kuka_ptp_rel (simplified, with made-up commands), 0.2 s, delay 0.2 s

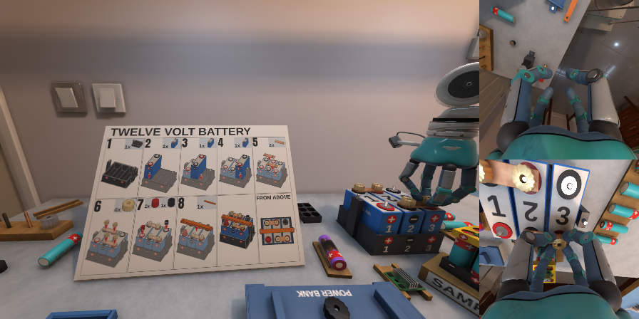R joints 26 110 -44 119 100 -65 167, 312 -507 121, 0 0 -100, -81 -58 0, 17, tips 0 -15 122, 15 0 122, 0 15 122, -15 0 123. L joints 90 85 -64 126 -68 94 -66, 348 300 284, 0 0 -100, -62 -79 0, 31, tips 0 23 123, 23 0 123, 0 -22 123, -23 0 123. Torso joints 438. Base. Head -20 14. Camera 164 -32 281, 91 -33 -25, -34 -94 0

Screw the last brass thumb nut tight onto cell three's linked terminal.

R: PTP_REL {A1 -0.15, A2 0.11, A3 0.06, A4 0.15, A5 -0.04, A6 0.15, A7 -9.99}
R: GRIP(25.0)
R: SET_thumb({thumb_x 0.0, thumb_y -2.6, thumb_z 0.3})
R: SET_index({index_x 2.6, index_y 0.0, index_z 0.2})
R: SET_middle({middle_x 0.0, middle_y 3.0, middle_z 0.4})
R: SET_ring({ring_x -2.5, ring_y 0.0, ring_z 0.4})
L: GRIP(31.5)
